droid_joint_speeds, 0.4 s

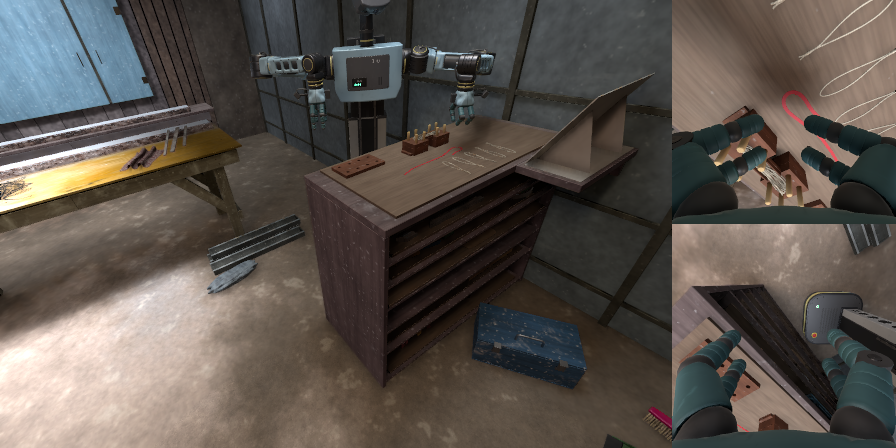R joints 108 61 -98 122 -78 93 59, 398 -215 1028, 0 0 -100, -100 0 0, 89, tips 18 -53 131, 19 53 131, -19 53 131, -19 -53 131. L joints 67 76 -60 112 -92 98 37, 424 350 984, 0 -1 -100, 100 5 0, 34, tips 19 25 109, 19 -25 109, -19 -25 109, -19 25 110. Torso joints 696. Base. Camera 1682 -65 1403, -82 -8 -57, -4 100 -8

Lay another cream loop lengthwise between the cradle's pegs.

[0.00, 0.00, 0.00, 0.00, 0.00, 0.00, 0.00, 0.20, 0.000, 0.000, 0.000, 0.000, 0.000, 0.000, 0.000, 0.000, 0.000, 0.000, 0.000, 0.000, -0.12, 0.12, -0.02, -0.54, -0.06, -0.19, -1.98, 0.70, 0.000, 0.000, 0.000, 0.000, 0.000, 0.000, 0.000, 0.000, 0.000, 0.000, 0.000, 0.000, 0.000, 0.000, 0.000, 0.000]
